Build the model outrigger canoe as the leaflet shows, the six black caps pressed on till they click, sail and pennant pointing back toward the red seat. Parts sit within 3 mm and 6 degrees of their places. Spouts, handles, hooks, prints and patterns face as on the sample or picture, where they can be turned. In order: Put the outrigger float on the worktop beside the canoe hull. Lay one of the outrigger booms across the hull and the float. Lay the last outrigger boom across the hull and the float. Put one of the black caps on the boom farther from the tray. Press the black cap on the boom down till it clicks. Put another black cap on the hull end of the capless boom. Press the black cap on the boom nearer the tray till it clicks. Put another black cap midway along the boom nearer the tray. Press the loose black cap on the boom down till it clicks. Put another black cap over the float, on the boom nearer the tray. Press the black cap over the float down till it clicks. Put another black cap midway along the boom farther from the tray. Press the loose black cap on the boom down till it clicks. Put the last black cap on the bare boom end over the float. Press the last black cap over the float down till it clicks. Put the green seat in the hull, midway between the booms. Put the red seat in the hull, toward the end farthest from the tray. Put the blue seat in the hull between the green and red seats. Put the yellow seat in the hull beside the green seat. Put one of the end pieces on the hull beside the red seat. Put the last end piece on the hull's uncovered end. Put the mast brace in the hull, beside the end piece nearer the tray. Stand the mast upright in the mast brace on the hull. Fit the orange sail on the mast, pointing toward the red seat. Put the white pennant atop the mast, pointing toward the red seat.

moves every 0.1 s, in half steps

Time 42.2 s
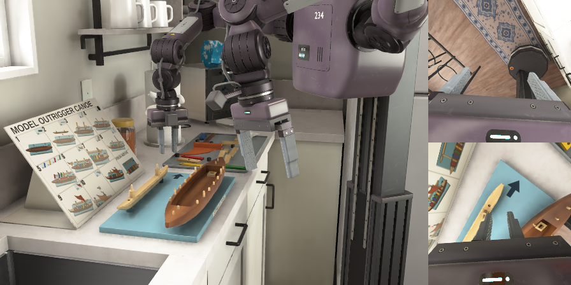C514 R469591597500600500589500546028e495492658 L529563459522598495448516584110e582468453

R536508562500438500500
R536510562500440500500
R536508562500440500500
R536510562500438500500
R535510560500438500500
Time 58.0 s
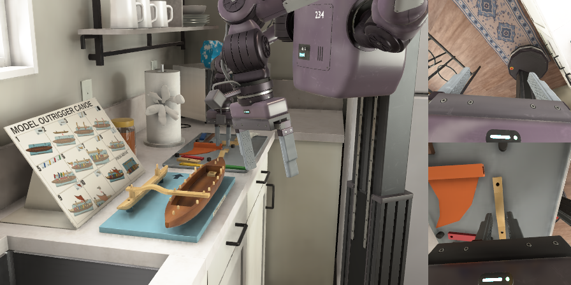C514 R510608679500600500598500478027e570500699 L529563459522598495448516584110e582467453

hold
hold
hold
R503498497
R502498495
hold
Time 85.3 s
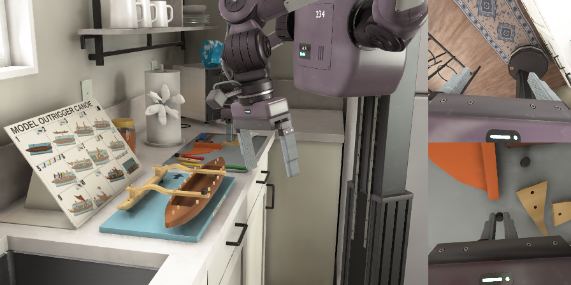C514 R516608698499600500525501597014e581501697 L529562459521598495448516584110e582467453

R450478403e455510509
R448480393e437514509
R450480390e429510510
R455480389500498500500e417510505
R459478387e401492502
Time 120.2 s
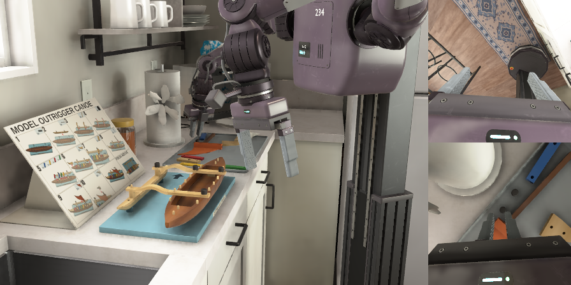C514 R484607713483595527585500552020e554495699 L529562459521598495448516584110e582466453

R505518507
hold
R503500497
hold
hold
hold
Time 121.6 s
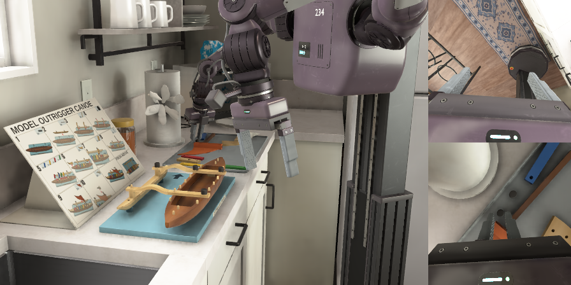C514 R484610714483595528586500551020e552495699 L529562459521598495448516584110e582466453

R498520507
R499518504
R499514503
R501508502
R503502501
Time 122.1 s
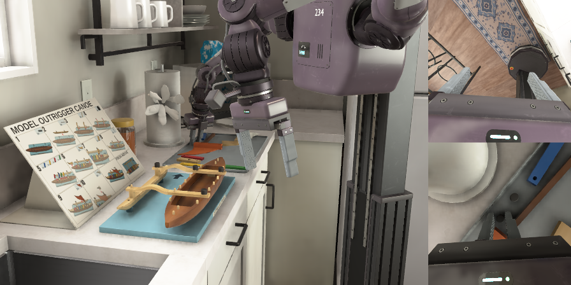C514 R483615715484595528586500551020e548496698 L529563459522598495448516584110e582466453

hold
R502498499
R502498499500500500480
hold
hold
hold
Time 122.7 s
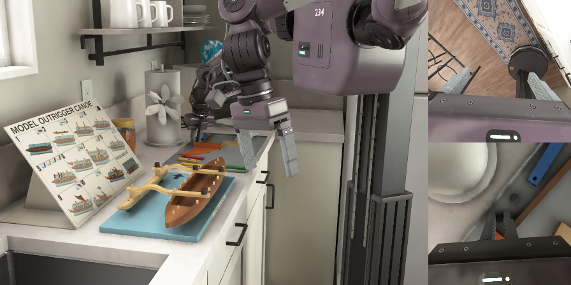C514 R483616715484595528586500551014e548496698 L529562459521598495448516584110e582466453

hold
hold
R503476497
R502456493e532500506
R498444471500496500500
R493444443500490500500
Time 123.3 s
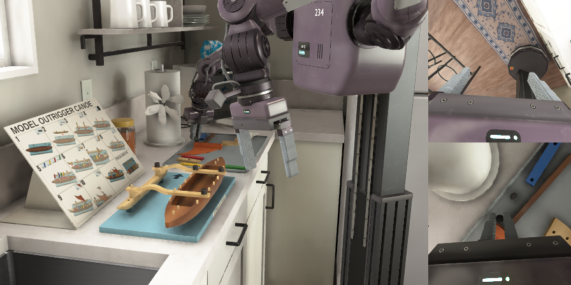C514 R482608713483595527585500552014e554496699 L529562459522598495448516584110e582466453

R490458410500484500500
R484474387500480500500
R483480377500480500500
R485480372500480500500
R490480372500478500500
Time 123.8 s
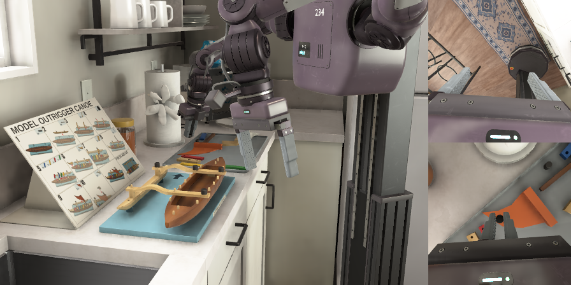C514 R478600682478595524575500566014e549495699 L529563459522598495448516584110e581466453

R490480374500478500500
R492478372500478500500
R492478372500478500500
R492480374500478500500
R494480373500478500500e400510450
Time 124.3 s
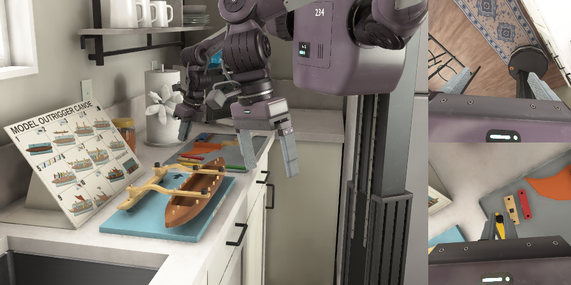C514 R475594647473594519559500581014e529499692 L529563459521598495448516584110e582466453

R496478372500480500500
R497476374500480500500
R502480372499478498500
R502480372499478498500e406480399
R502480370498478501500e411450383
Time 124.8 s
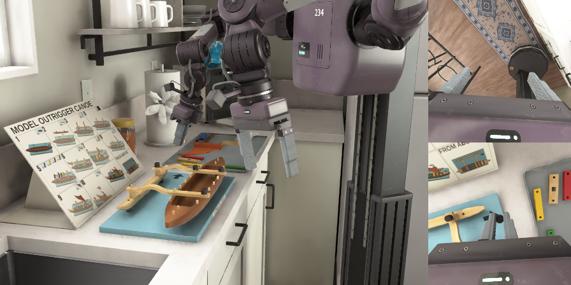C514 R474589615471595514543500590014e502498671 L529563459521598495448516584110e582466453

R502478372498478501500e426432371
R505478373500478500500e444434369
R506478375500478500500e461454369
R508480375500478500500e477460377
R508480375500478500500e487472384
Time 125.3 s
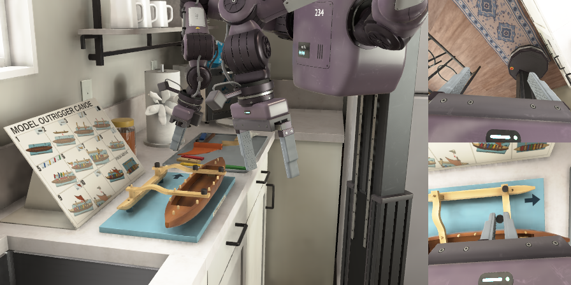C514 R475583576468595507522500598014e489483635 L529563459521598495448516584110e582466453

R508478375498478501500e496488391
R511480378498478501500
R510484387498480501500
R510492399500482500500
R507514421500486500500
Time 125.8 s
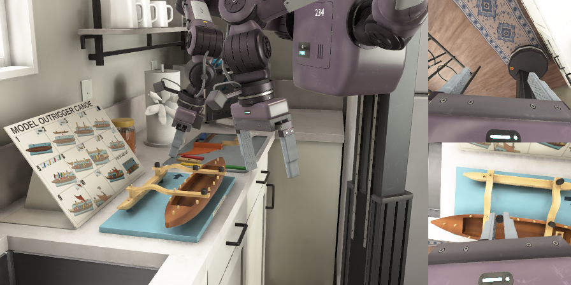C514 R477579544467595502503499600014e490482608 L529563459521598495448516584110e582466453

R506538445498490501500
R504548473498494501500
R502546493
R501534502
R501522504
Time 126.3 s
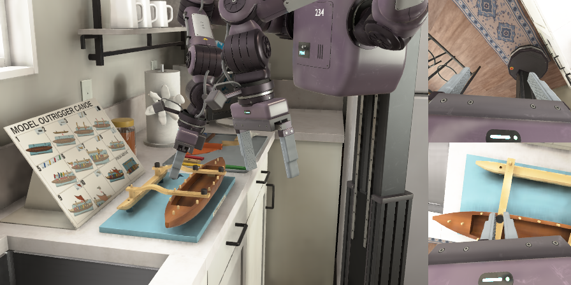C514 R477590535467595500498500600014e491489600 L529563459521598495448516584110e582466453

R503510501
R503502501
hold
hold
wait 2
R500498506
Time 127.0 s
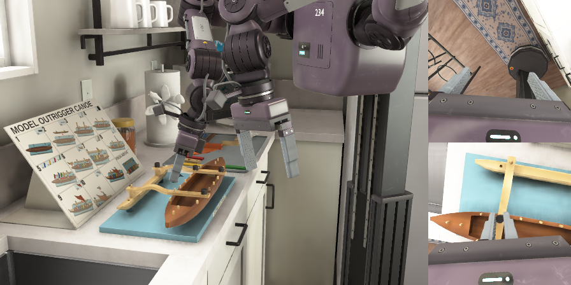C514 R477592535467595499498500600014e491490599 L529563459521598495448516584110e582466453

R501498508
hold
hold
R501500504
R501508504
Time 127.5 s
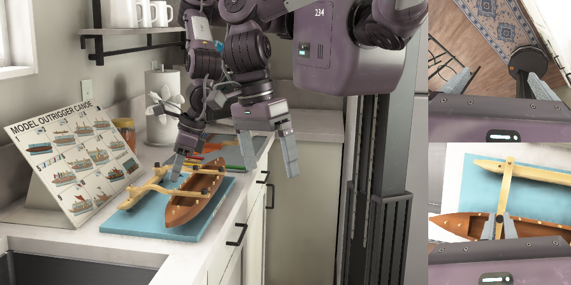C514 R477592536467595499498500600014e491490600 L529563459521598495448516584110e582466453

R501518504
R503520503500498500500
R503520503
R503518503
R501514504
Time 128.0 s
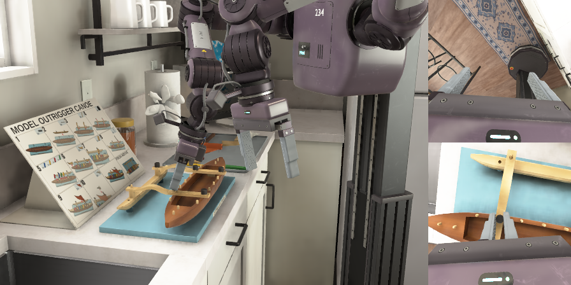C514 R477598536467595499497500600014e491493599 L529563459521598495448516584110e582466453

R501508504
hold
hold
R501502504499500498510
hold
hold
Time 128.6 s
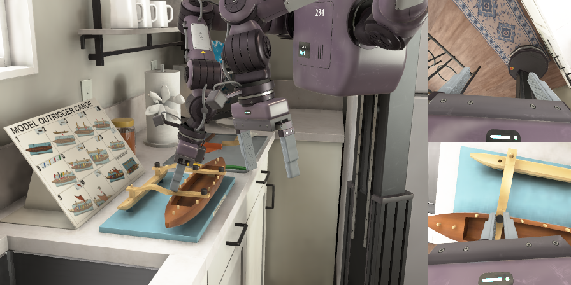C514 R477598536468595499497500600014e491494599 L529563459521598495448516584110e582466453

hold
hold
hold
R503494503499500498500
R503486503499500492500
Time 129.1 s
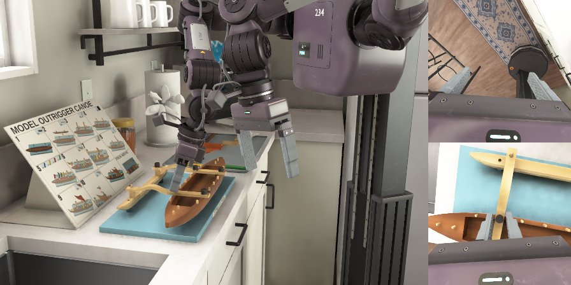C514 R478598536470595499497500600024e491494600 L529563459521598495448516584110e582466453

R503484503499500479500
R503486503501500466500
R505492502501500461500
R505494502501500466500
R505494502501500478476
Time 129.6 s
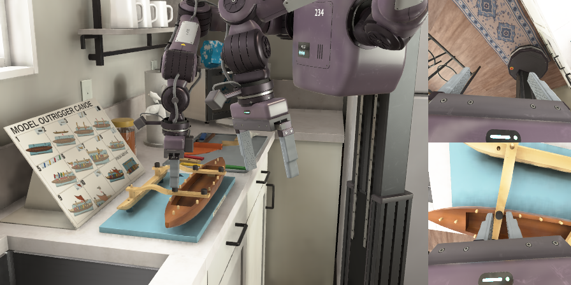C514 R478596536498600500497500600024e490495603 L529563459521598495448516584110e582466453

R504496501499500492500
hold
R501498504
hold
hold
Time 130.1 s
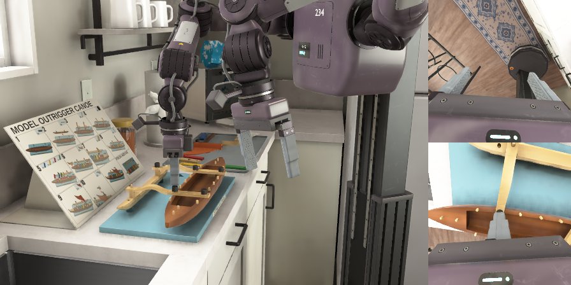C514 R478595536500600500497500600000e490495603 L529563459521598495448516584110e582466453

hold
hold
R503504503
R503516503
R501524504
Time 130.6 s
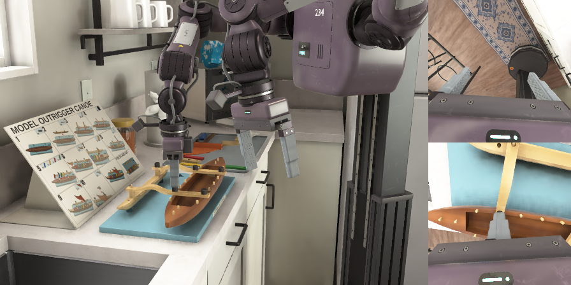C514 R478597536500600500497500600000e490496603 L529563459521598495448516584110e582466453

R501528504
R502534506
hold
R502534506
hold
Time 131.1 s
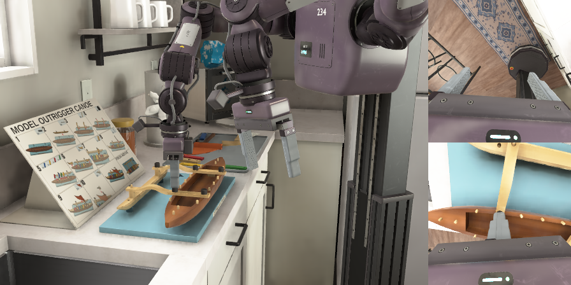C514 R478597536499600499497501600000e490496602 L529563459521598495448516584110e581466453

hold
R502510506502500499525
R503488508
R503458516499506498500
R505434534497514499500
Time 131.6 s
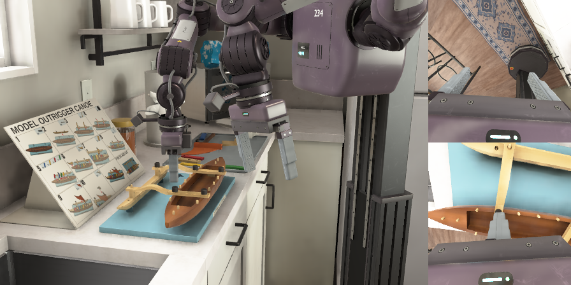C514 R478592537501600500501500600000e489494604 L528563458522598495448516584110e582466453

R511452568499528498500
R511482600501544496500
R509504618498554494500
R507512625497560492500e503514624
R508514626497560492500e515508624
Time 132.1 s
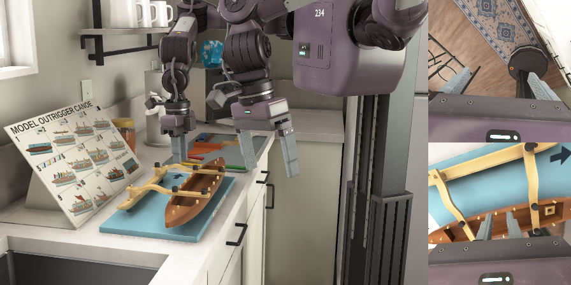C514 R480589563504600497541501591025e487493633 L529563459521598495448516584110e582466453

R510512626498560494500
R510512626496560495500
R510512628496560495500
R510512628496560495500
R508512626494560496500
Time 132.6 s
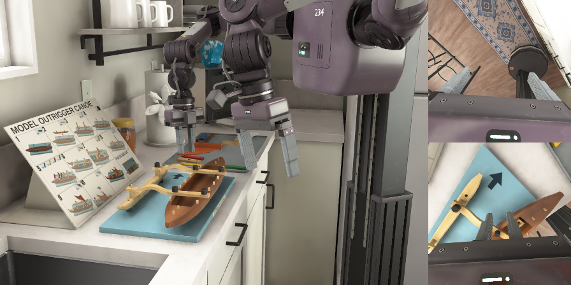C514 R482592601505599490587501549025e501497669 L529562459521598495448516584110e582466453

R506514627495560498500
R506512627495560498500
R505512625493560498500
R507512625494560500500
R507510625496562499500
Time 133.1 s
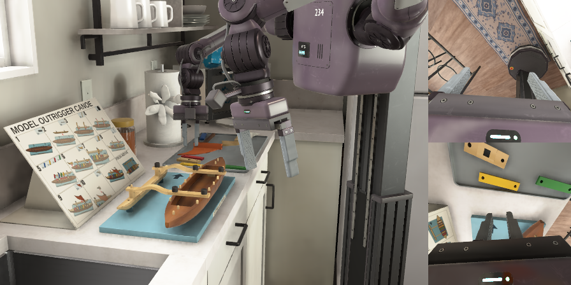C514 R484596636498598482600500492025e532498693 L529562459521598495448516584110e582466453

R505510625494560500500e600502531
R503512626494560502500e596506522
R505512625495560504500e587508514
R505510625495560504500
R506512627497560503500
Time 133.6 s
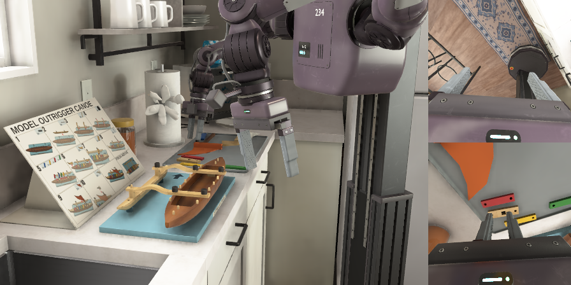C514 R484599671485597481579500439025e558499699 L529562459521598495448516584110e582466453

R504510628497560503500
R505510625496560506500e540508499
R506510621498558505500e533516497
R504510615498554505500e520514497
R505508606499548504500e508512499
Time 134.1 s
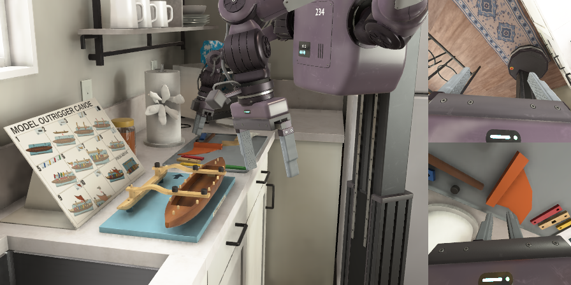C514 R485603705473596489535499406025e569501699 L529563459522598495448516584110e581466453

R505506594499544504500e508512497
R504508579499538504500
R505510568501532504500
R504514554501524504500
R505518539501518502500
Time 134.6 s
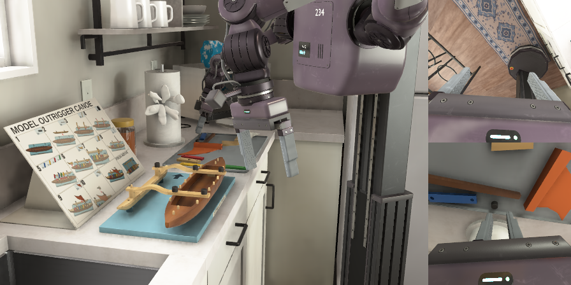C514 R486606724468595497507500400025e568504699 L529562459521598495448516584110e581466453

R503518520501512502500
R502516506
hold
R502500499
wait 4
R503498497
